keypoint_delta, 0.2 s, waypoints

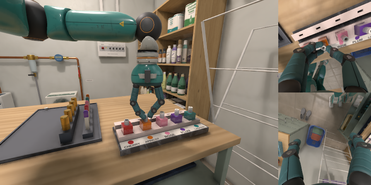R 347 -139 -130, 0 100 0, -70 0 71, 126, tips 0 -75 146, 12 74 147, -12 74 147. L 23 150 335, 0 100 0, 100 0 -3, 5, tips 0 11 146, 12 -12 146, -12 -9 147. Base. Head 45 14. Camera 238, 0 25 97, 100 0 0

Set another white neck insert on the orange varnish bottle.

R500500500499501500499499500i500500500m500500500 L500503500495500501504500501t500497499i500503500m500502499 B500500500 E499500
